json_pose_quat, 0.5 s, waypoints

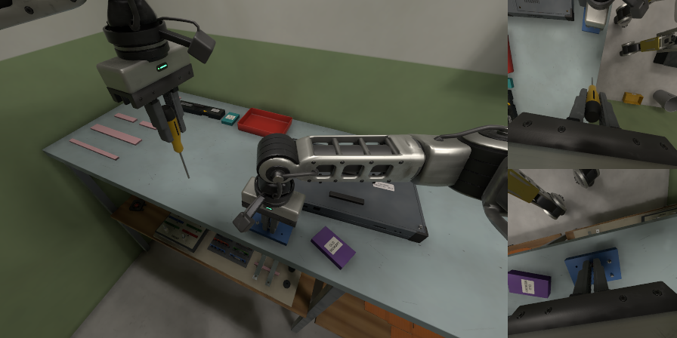R 352 -45 877, 0 0 -100, 45 89 0, 6. L 420 129 1094, 0 -2 -100, -87 50 -1, 21. Base. Camera 120 -2 1308, 69 -2 -72, -3 -100 0
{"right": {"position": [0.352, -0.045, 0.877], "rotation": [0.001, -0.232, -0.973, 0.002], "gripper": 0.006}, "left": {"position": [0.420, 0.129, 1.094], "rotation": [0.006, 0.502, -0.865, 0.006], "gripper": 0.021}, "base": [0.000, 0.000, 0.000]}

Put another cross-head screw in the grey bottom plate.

{"right": {"position": [0.355, -0.045, 0.904], "rotation": [0.001, -0.236, -0.972, 0.002], "gripper": 0.000}, "left": {"gripper": 0.000}}
